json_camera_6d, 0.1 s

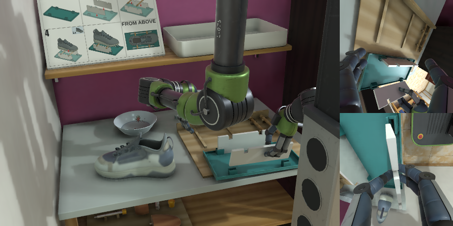R 314 119 1146, -29 81 51, 19 57 -80, 2, tips 0 -12 145, 12 7 147, -12 8 146. L 109 5 1265, 55 56 62, 67 -74 8, 116, tips 0 67 145, 12 -66 147, -12 -66 147. Base. Camera 1458, -5 -90 -42
{"right": {"position": [0.314, 0.119, 1.146], "rotation": [0.938, 0.128, 0.321, 0.195, 0.572, -0.797], "gripper": 0.002, "thumb": [0.000, -0.012, 0.145], "index": [0.012, 0.007, 0.147], "middle": [-0.012, 0.008, 0.146]}, "left": {"position": [0.109, 0.005, 1.265], "rotation": [-0.506, -0.368, 0.780, 0.667, -0.741, 0.083], "gripper": 0.116, "thumb": [0.000, 0.067, 0.145], "index": [0.012, -0.066, 0.147], "middle": [-0.012, -0.066, 0.147]}, "base": [0.000, 0.000, 0.000]}

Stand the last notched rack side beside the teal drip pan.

{"right": {"position": [0.314, 0.126, 1.149], "rotation": [0.938, 0.130, 0.322, 0.195, 0.570, -0.798], "gripper": 0.000, "thumb": [0.000, 0.009, 0.135], "index": [0.012, -0.014, 0.136], "middle": [-0.012, -0.009, 0.138]}, "left": {"position": [0.109, 0.005, 1.264], "rotation": [-0.506, -0.368, 0.780, 0.667, -0.741, 0.083], "gripper": 0.116, "thumb": [0.000, 0.068, 0.145], "index": [0.012, -0.066, 0.147], "middle": [-0.012, -0.066, 0.147]}, "base": [0.000, 0.000, 0.000]}
